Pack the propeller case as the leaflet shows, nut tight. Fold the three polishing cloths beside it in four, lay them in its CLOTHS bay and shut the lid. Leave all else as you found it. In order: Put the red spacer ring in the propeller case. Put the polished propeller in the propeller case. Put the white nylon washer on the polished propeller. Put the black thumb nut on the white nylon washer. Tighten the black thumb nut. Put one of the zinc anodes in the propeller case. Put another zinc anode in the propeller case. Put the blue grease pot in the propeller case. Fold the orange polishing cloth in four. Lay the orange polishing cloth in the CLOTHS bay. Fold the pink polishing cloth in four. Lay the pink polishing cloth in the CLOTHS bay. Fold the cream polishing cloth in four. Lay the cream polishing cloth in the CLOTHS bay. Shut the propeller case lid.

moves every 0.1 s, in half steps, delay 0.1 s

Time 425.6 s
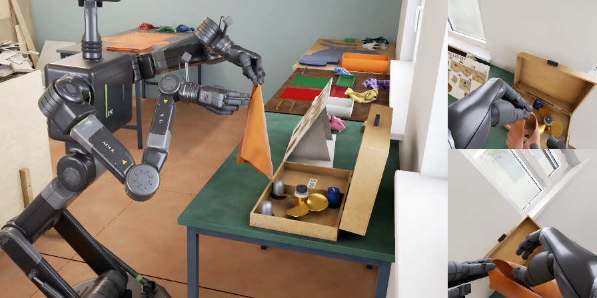C521 R516602618588518545545500411020t515530625i524564625m506564625r490540566l478539560e444653571 L527594630531577444412500452000t514457626i526451625m504448626r490457556l478458551e492584719

hold
hold
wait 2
R505498502
R516500507
R526502511
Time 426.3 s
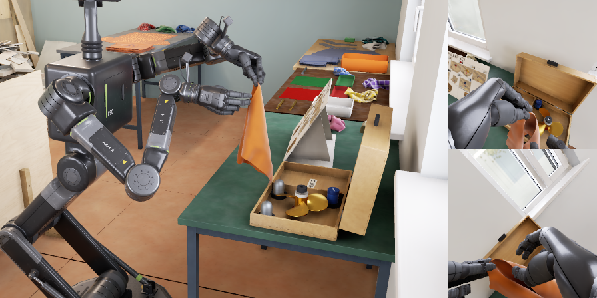C521 R517602618588518545545500411020t515530625i524564625m506564625r490540566l478539560e444653571 L527594630531577444412500452000t514457626i526451625m504448626r490457556l478458551e492584719

R531504514
R529504514e509492507
R526504511e511484496
R521500509e512480487
R515500505e510482487
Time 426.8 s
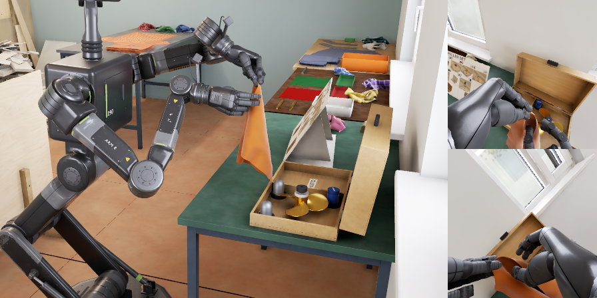C521 R525604621588518545545500411020t515530625i524564625m506564625r490540566l478539560e446651573 L527594630531577444412500452000t514457626i526451625m504448626r490457556l478458551e492584719

Re505490491
hold
hold
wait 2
Rt500506499i500496500m500496500
hold
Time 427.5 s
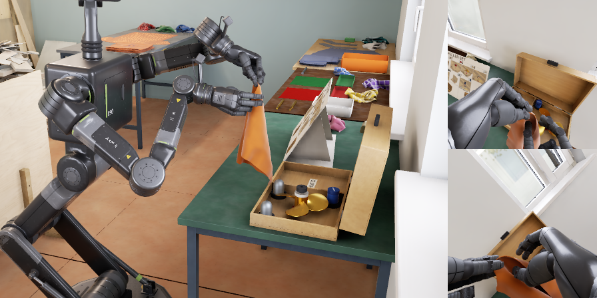C521 R526604622588518545545500411020t515530625i524564625m506564625r490540566l478539560e448649571 L527594630531577444412500452000t514457626i526451625m504448626r490457556l478458551e492584719

Rm500496500
Rt500504500i500496500m500496500
Ri500496500m500496500
Rt499503500i500496500m500496500
Rt499503500i500496500m500496500
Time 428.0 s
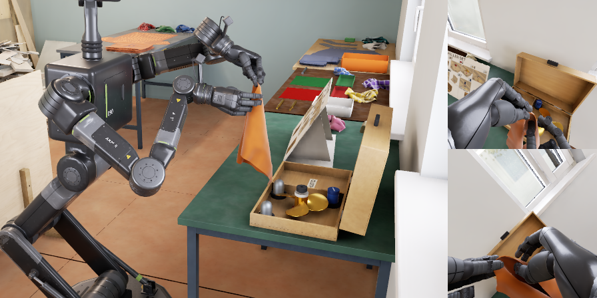C521 R526604622588518545545500411006t516537624i524558625m506557625r490540566l478539560e448649571 L527594630531577444412500452000t514457626i526451625m504448626r490457556l478458551e492584719

Rt500504500i500496500m500496500
Ri500496500m500495500
Rt500504500i500495500m500495500
Rt500505500i500495500m500495500
Ri500495500m500494500
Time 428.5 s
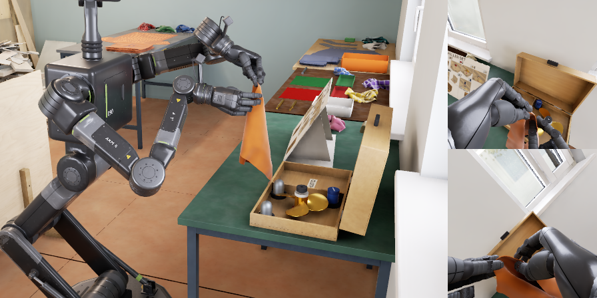C521 R526604622588518545545500411000t515539625i524553626m506552626r490540566l478539560e448649571 L527594630531577444412500452000t514457626i526451625m504448626r490457556l478458551e492584719

Rm500498499
Rt500507498m500496498r500500499l501500499
Rt500508497i499497499m499496497r500500498l501501498
Rr500500497
Rt500508498l500500498
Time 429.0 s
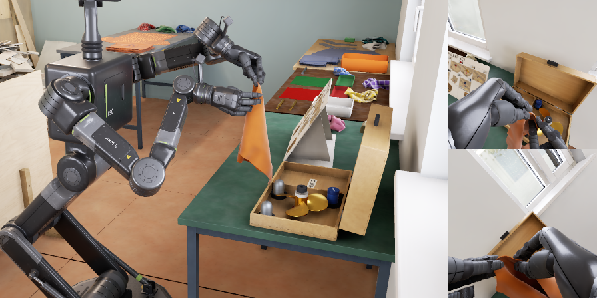C521 R526604622588518545545500411000t515538626i524550626m506551626r490540565l479539558e448649571 L527594630531577444412500452000t514457626i526451625m504448626r490457556l478458551e492584719

Rr500501498
Rl500500499
hold
hold
hold
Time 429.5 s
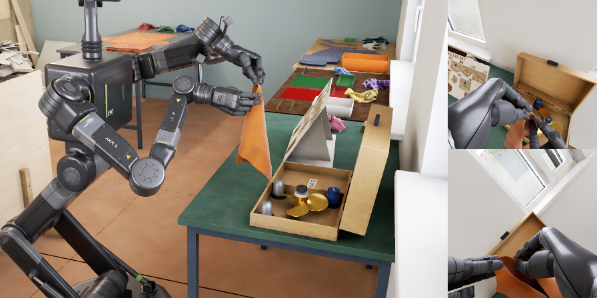C521 R526604622588518545545500411000t515539626i524550626m506551626r490541563l479540557e448649571 L527594630531577444412500452000t514457626i526451625m504448626r490457556l478458551e492584719

hold
hold
R497500497500498500500
R497502493498494501500 L497498499499502498500
R496504489497492503500e493494471 L497498499499504498500
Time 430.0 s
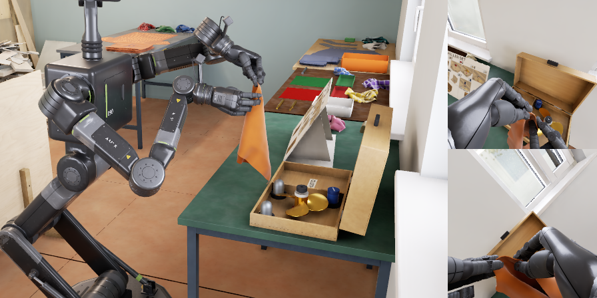C521 R526604622587518545546500411000t515539626i524550626m506551626r490541562l479540557e448649571 L527594630531577444412500452000t514457626i526451625m504448626r490457556l478458551e492584719

R494504485497490503500e493488460 L497496499500506500500
R493506483496488506500 L498496501500508500500
R493506483496488506500 L498496501500508500500
R495506483496488506500 L498494501500508500500
R495508483496488506500 L499494503499508498500
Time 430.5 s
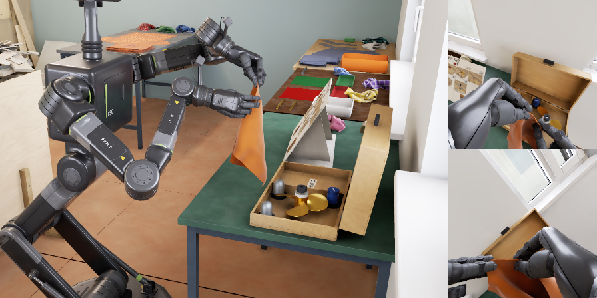C521 R525605619583522552554499416000t515538626i524550626m506551626r490541562l479540557e445648563 L527594630528577442410500457000t514458626i526451625m504448626r490457556l478458551e492586720

R495510481496488506500 L499494503499508498500
R493510481496488506500 L500492504499506498500
R495510481496490506500 L500490504500506500500
R495510481496490506500 L500492504500506500500
R495508483496488506500 L499494503500508500500e496496512
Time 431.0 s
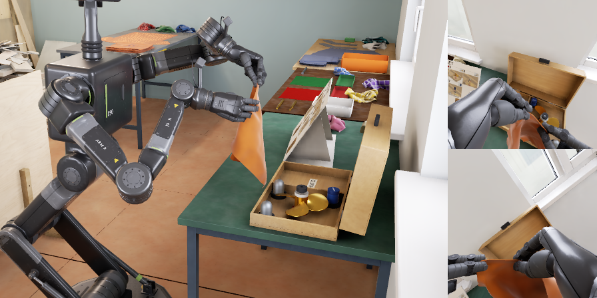C521 R524608615575528560563499422000t517538626i524549625m506549625r490541562l479540557e442647556 L527594630523577440407500464000t514458626i526451625m504448626r490457556l478458551e492587722

R495510481496488506500 L500494504499508498500
R495510481496490506500 L500492506499506498500
R495510483496490506500e484490470 L500492506499504498500
R495506487497492503500e488490475 L500494504500504500500
R497504488497494503500 L499494503
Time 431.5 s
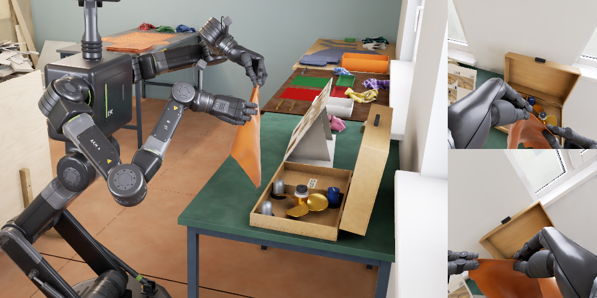C521 R523610612567532567570500429000t517537626i524550626m506549625r490541562l479540557e438645550 L527594630520577439405501469000t514458626i526451625m504448626r490457556l478458551e491587725

L499494503500502500500
hold
hold
hold
hold
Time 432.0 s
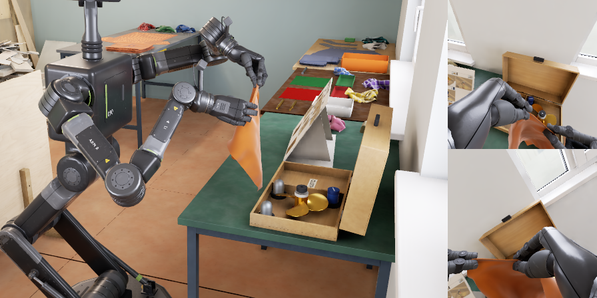C521 R523610612566534568572500430000t517537626i524550626m506549625r490541562l479540557e437644547 L527594630519577439404500471000t514458626i526451625m504448626r490457556l478458551e491587725

hold
hold
hold
hold
hold
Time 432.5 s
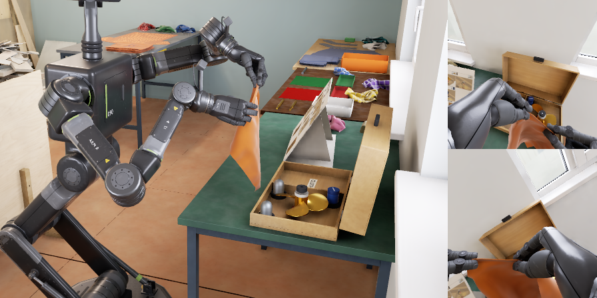C521 R523610612566534568572500430000t517537626i524550626m506549625r490541562l479540557e437644547 L527594630519577439404500471000t514458626i526451625m504448626r490457556l478458551e491587725

hold
hold
hold
hold
hold
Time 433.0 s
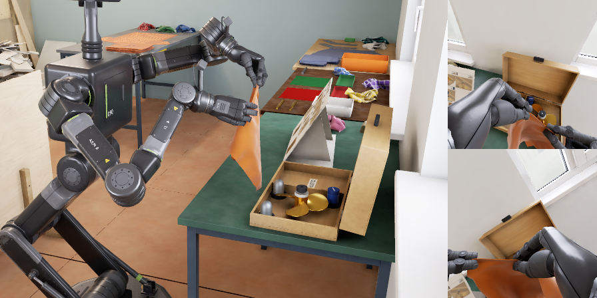C521 R523610612566534568572500430000t517537626i524550626m506549625r490541562l479540557e437644547 L527594630519577439404500471000t514458626i526451625m504448626r490457556l478458551e491587725

hold
hold
hold
hold
hold
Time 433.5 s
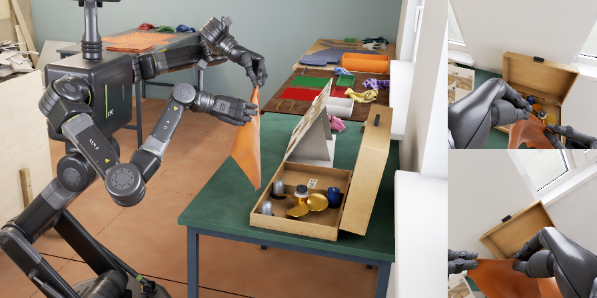C521 R523610612566534568572500430000t517537626i524550626m506549625r490541562l479540557e437644547 L527594630519577439404500471000t514458626i526451625m504448626r490457556l478458551e491587725

hold
hold
hold
hold
hold
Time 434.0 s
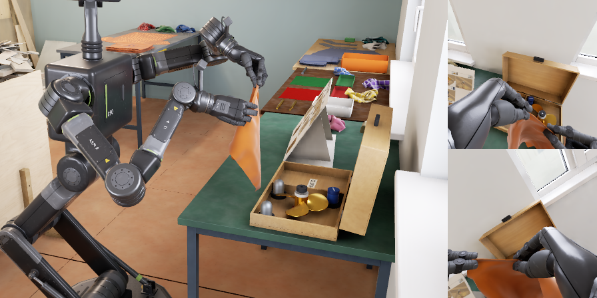C521 R523610612566534568572500430000t517537626i524550626m506549625r490541562l479540557e437644547 L527594630519577439404500471000t514458626i526451625m504448626r490457556l478458551e491587725

hold
hold
hold
hold
hold
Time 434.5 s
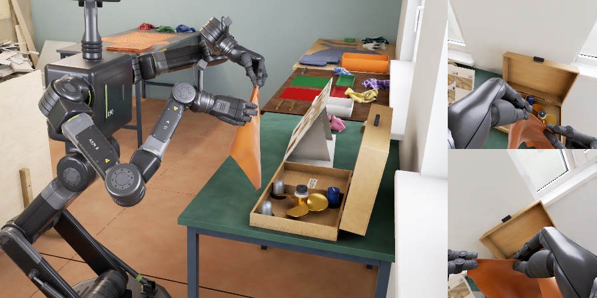C521 R523610612566534568572500430000t517537626i524550626m506549625r490541562l479540557e437644547 L527594630519577439404500471000t514458626i526451625m504448626r490457556l478458551e491587725

hold
hold
hold
hold
hold
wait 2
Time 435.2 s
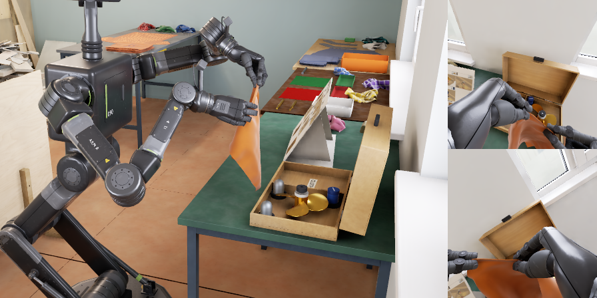C521 R523610612566534568572500430000t517537626i524550626m506549625r490541562l479540557e437644547 L527594630519577439404500471000t514458626i526451625m504448626r490457556l478458551e491587725

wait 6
R494504491498500501500 L498492507499502498500
R490504487494496502500 L497494508499504498500
R486504482493492505500 L494496511499508498500
R485504478491490506500 L492498512500510500500
R483504479490490506500 L492498512500512500500
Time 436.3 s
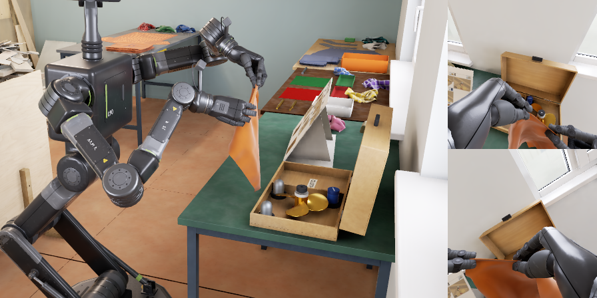C521 R522610611564535568573499432000t518537626i524550626m506550625r490541562l479540557e436643545 L526595630517577438404500473000t514458626i526451625m504448626r490457556l478458551e491588726

R483502479490490506500 L492500512500512500500
R482502477490490508500 L493500514499512498500
R482502477492490507500 L493500514499512498500
R483502479491488506500 L492500512500512500500
R483502479490488506500 L492500512500512500500
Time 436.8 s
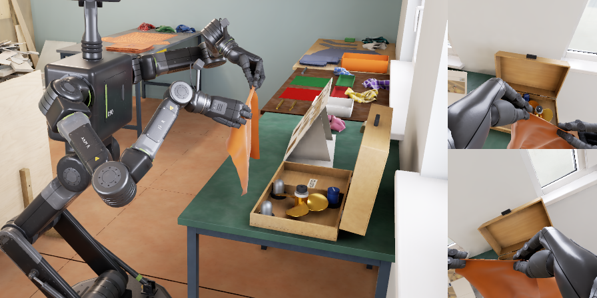C521 R517611606554544571580499440000t517538626i524550626m506549625r490541562l479540557e432639538 L524596632510576436401501485000t514458626i526451625m504448626r490457556l478458551e490591731

R482502477490488506500 L492500512500512500500
R482500477490490506500 L492502512500514500500
R482502477490490506500 L494500513500514500500
R483502479490490506500 L493500514500512500500
R483502479491488506500 L492502512500512500500
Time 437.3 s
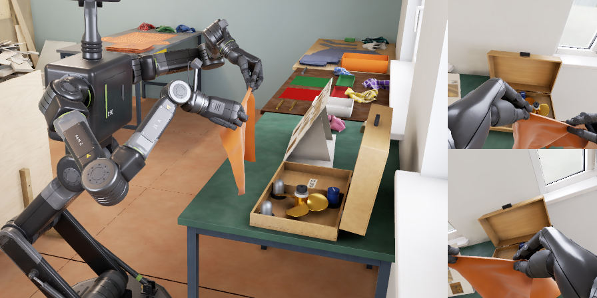C521 R513612602545553572586498448000t516538626i524550626m506549625r490541562l479540557e427635532 L522597633503576436400500496000t514457626i526451625m504448626r490457556l478458551e488593736

R483502479491488506500 L492502512500512500500
R482502477490488506500e480476476 L494500511500512500500
R483500479490488506500 L494502511499512498500
R486500480491490506500 L494502511499512498500
R486500482491492506500 L494502511500510500500
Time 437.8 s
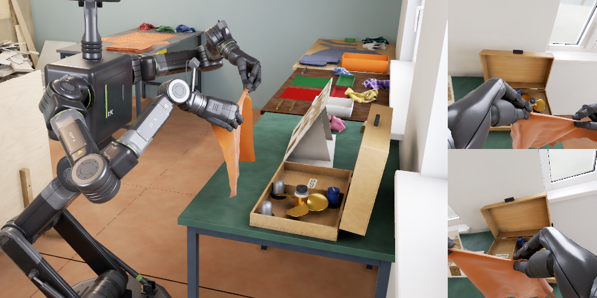C521 R509613598534560572591499458000t517538626i525551626m506549625r490541562l479540557e423630527 L520599635496576435400501507000t514457626i526451625m504447626r490457556l478458551e487596739

R488500485493492503500 L495500509500508500500
R490500487494494502500 L497498510500506500500
hold
hold
hold
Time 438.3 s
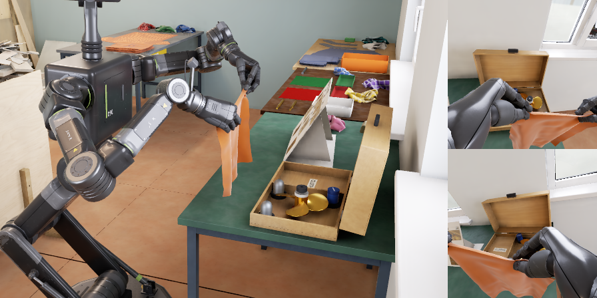C521 R507614595528564571593500463000t517538626i525551626m506549625r490541562l479540557e421628525 L519600636491576436401501514000t514457626i526451625m504447626r490457556l478458551e486597741

hold
hold
hold
hold
hold
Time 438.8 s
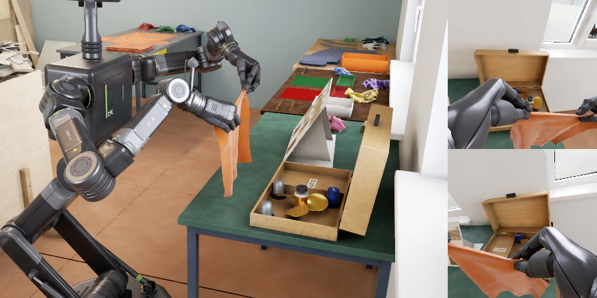C521 R507614595528564571593500463000t516539626i525551626m506549625r490541562l479540557e421628525 L519600636491576436401500514000t514457626i526451625m504447626r490457556l478458551e486597742

hold
hold
hold
hold
hold
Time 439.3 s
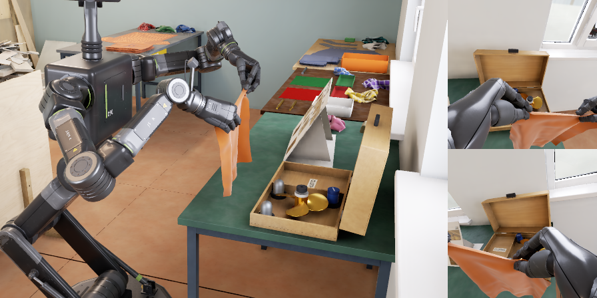C521 R507614595528564571593500463000t516539626i525551626m506549625r490541562l479540557e421628525 L519600636491576436401500514000t514457626i526451625m504447626r490457556l478458551e486597742

hold
hold
hold
hold
hold
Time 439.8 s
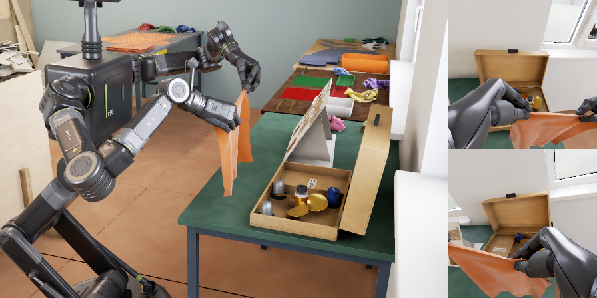C521 R507614595528564571593500463000t516539626i525551626m506549625r490541562l479540557e421628525 L519600636491576436401500514000t514457626i526451625m504447626r490457556l478458551e486597742

hold
R495498493498500501500 L497500503500500500500
R492498490 L494504502498502501500
R488498485498498501500 L492508501496504501500
R486498482496498501500 L490510502496504501500e493506514
R485496478496498501500 L491512504496504500500
R485496478496498501500 L491512504496504500500
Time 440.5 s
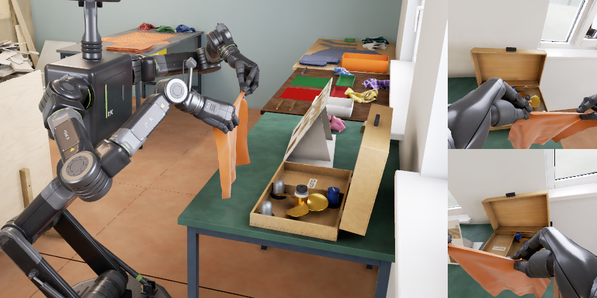C521 R505614593527565571593500464000t516539626i525551626m506549625r490541562l479540557e419628524 L517602635489575434401500516000t514457626i526451625m504447626r490457556l478458551e485599743

R485498478496496501500 L491514504494504502500
R484496476 L493512503494504502500
R484496476496498501500 L493512503494504502500
R484496476496498501500 L493512505496504500500
R485496478496496501500 L490512502496504500500
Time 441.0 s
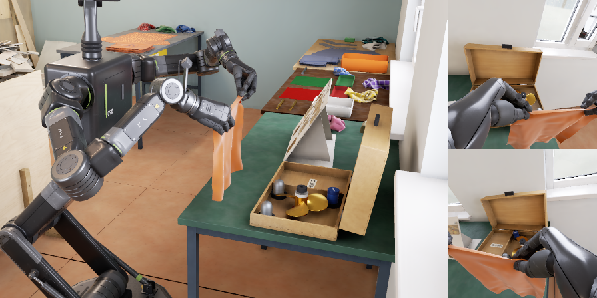C521 R501614588524567570594500467000t516539626i525551626m506549625r490541562l479540557e414626521 L515605635486571431402499520000t514457626i526451625m504447626r490457556l478458551e484602745

R485496478496498500500 L491514504496504500500
R485496478496498500500 L491514504494504502500
R485496478496498501500 L491514506496504501500
R485494478496496501500 L491512504496504501500
R485494478 L490512502496504501500
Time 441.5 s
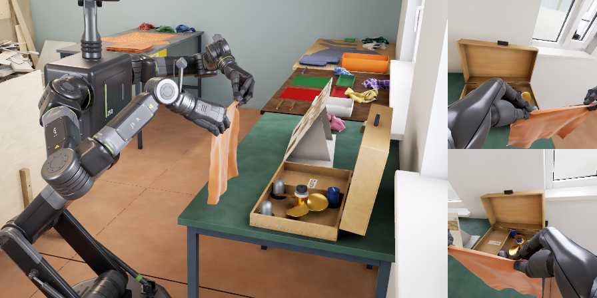C521 R498614584522569569595500469000t516539626i525551626m506549625r490541562l479540557e410624519 L513609634482568429403500524000t514457626i526451625m504447626r490457556l478458551e482605747

R486496480496498501500 L493512503494504502500
R486496480496498501500 L493512505496504501500
R490496485 L495510504496502501500
R492496486 L497506503498502501500
L497502503
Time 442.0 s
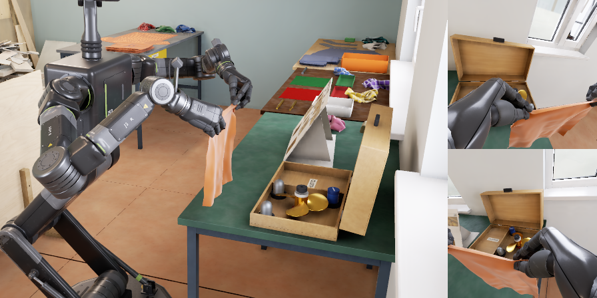C521 R495613580520571568596501472000t516539626i525551626m506549625r490541562l479540557e406623517 L510612634479565427404500527000t514457626i526451625m504447626r490457556l478458551e481608749

hold
hold
hold
hold
hold
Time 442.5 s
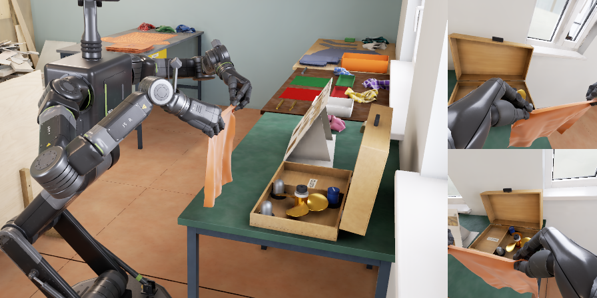C521 R494613579520571568596501472000t516539626i525551626m506549625r490541562l479540557e405622517 L510613633478564427404500528000t514457626i526451625m504447626r490457556l478458551e481609749

hold
hold
hold
hold
hold
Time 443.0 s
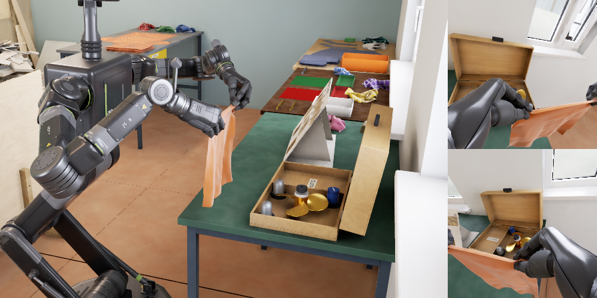C521 R494613579519571568596501472000t516539626i525551626m506549625r490541562l479540557e405622517 L510613633478564427404500528000t514457626i526451625m504447626r490457556l478458551e481609749

hold
hold
hold
hold
hold
R496500500497500499500t499509497i498496499m500497499 L498504507502500499500
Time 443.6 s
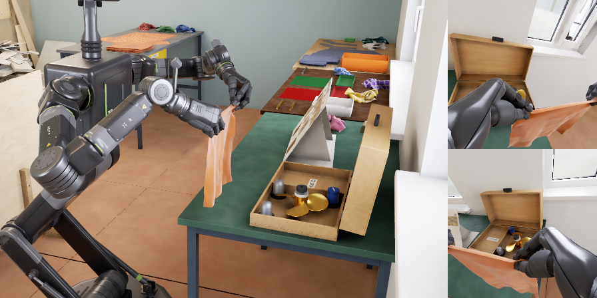C521 R494613579519571568596501472000t516539626i525551626m506549625r490541562l479540557e405622517 L510613633478564427404500528000t514457626i526451625m504447626r490457556l478458551e481609749

R493504503t500515494i498493497m500494497r500500499l500500499 L493508509504500499500
R490510506t501522491i497489496m499491495r500500497l500501498 L488514509507500497500
R487512510t501524490i496488495m499489494 L485516510509498496500
R484512508r500500497l501501498 L485516510509498496500
R486510508r500501497l500501498 L485514510508500499500
